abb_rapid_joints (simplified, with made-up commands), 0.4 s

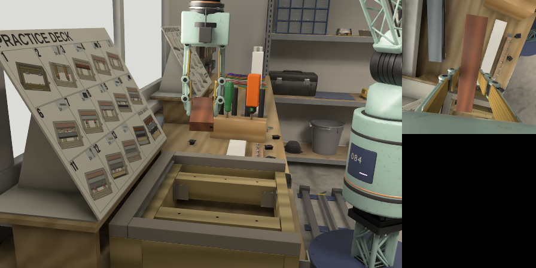R joints -5 31 101 -1 47 -62, 782 65 172, 1 -1 -100, -92 38 -1, 56. Torso joints 17. Base. Camera 1155 1000 388, -35 -89 -28, -93 36 3
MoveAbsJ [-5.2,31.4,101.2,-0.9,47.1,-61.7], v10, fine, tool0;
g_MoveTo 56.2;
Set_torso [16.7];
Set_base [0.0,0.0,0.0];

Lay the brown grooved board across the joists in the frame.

MoveAbsJ [-11.5,32.1,99.8,-0.2,48.2,-53.9], v300, fine, tool0;
g_MoveTo 46.5;
Set_base [-0.1,0.0,0.0];
